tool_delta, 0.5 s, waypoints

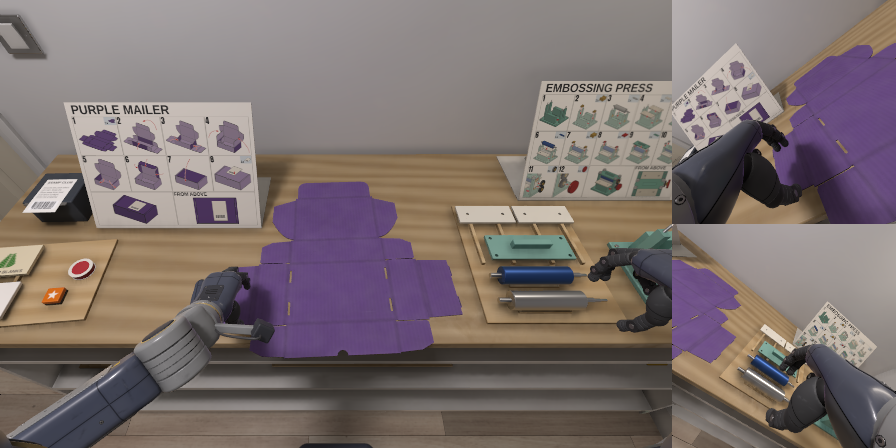R 409 444 228, -2 99 11, -2 -11 99, 60, tips 15 11 125, 24 85 126, 6 86 125, -10 40 66, -22 39 59. L -187 595 295, 2 98 20, 5 20 -98, 59, tips 15 -12 125, 24 -85 126, 6 -86 125, -10 -40 65, -21 -39 59. Base. Head 0 50. Camera 658, 0 77 64, 100 0 0

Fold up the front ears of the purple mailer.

R610544545500501500506t500495500i500502500m500501500r500500501l500500500 L499504518500500501508t500506500i500497500m500498501r500500501l500500500 B500500500
